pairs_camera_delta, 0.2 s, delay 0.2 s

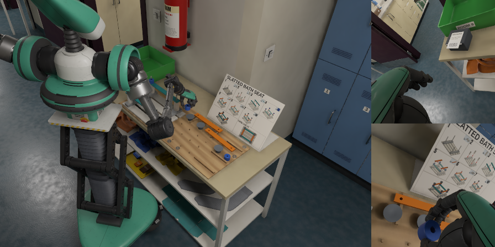R 11 -102 1736, -3 76 65, 92 -23 32, 26, tips 15 25 124, 24 65 126, 7 67 125, -10 43 56, -22 42 51. L -768 -308 1719, -1 77 64, -17 63 -76, 96, tips 15 12 123, 21 -106 124, 4 -106 125, -13 -107 122, -28 -104 102. Base. Camera 1220, 2 -76 -65

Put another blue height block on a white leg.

R: position x=-47 y=-84 z=+51 rotation rx=+0.5 ry=-10.2 rz=-8.2 grip=-15 thumb thumb_x=+0 thumb_y=+9 thumb_z=-2 index index_x=-1 index_y=-5 index_z=-2 middle middle_x=+0 middle_y=-3 middle_z=+0 ring ring_x=+0 ring_y=+0 ring_z=+0 little little_x=+0 little_y=+0 little_z=+0 | L: position x=+0 y=+0 z=+0 | base forward=+0 left=+0 turn_left=+0.0
